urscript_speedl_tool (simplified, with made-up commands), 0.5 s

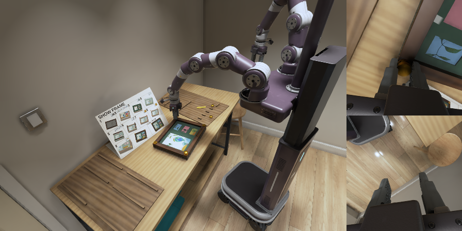R 546 553 1286, -1 100 0, -48 -1 87, 50. L -54 810 1068, 0 100 1, -32 0 -95, 24. Base. Camera 870, -6 60 80, 100 9 0

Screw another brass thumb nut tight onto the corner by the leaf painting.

right: speedl(in_tool([0.000, 0.000, 0.000, 0.00, 0.00, 0.00]), a=5)
right: rq_move(118)
left: speedl(in_tool([-0.001, 0.000, -0.001, 0.00, 0.00, -0.02]), a=5)
left: rq_move(150)
set_base([0.000, 0.000, 0.000])
